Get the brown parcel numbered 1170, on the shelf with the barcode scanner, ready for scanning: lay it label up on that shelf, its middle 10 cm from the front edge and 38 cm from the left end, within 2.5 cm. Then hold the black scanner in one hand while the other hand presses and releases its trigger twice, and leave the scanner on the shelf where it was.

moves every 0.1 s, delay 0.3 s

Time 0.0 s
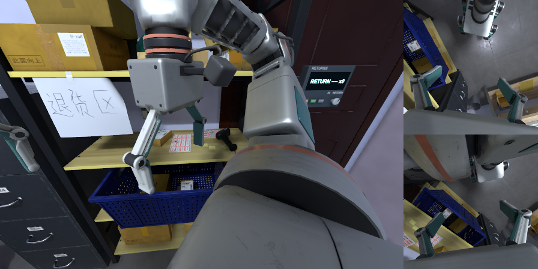C527 R488544304500600500452500413144e548495361 L420538276500600500452500412144e400493197

hold
R500500500500508500500
R500500500500521500500
R500500500500538500500
R500500500500551500500e506495495
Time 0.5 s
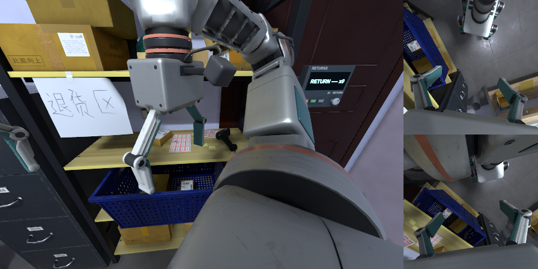C527 R488544304500600500451500413144e548495361 L420538276500600500452500412144e400493197

R497502507500551501500
R491505519500541503500
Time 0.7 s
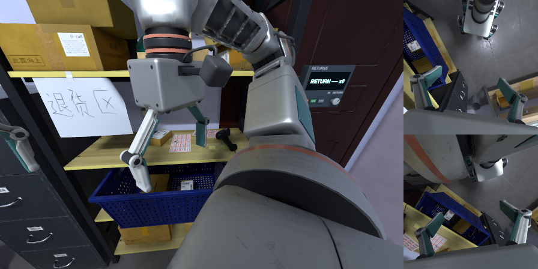C527 R488544304500600500440500420144e548495361 L420538276500600500452500412144e400493197

R486508529500531505500
R484510534499525506500
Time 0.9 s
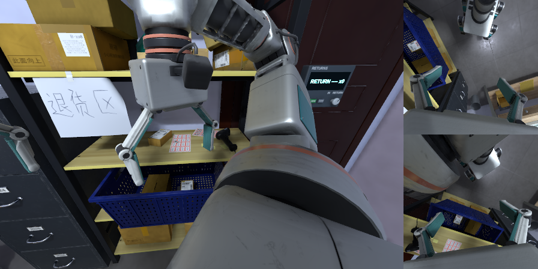C527 R488544304500600500424500436144e549494360 L420538276500600500452500412144e400493197

R484510534499523506500
R484510533500522506500
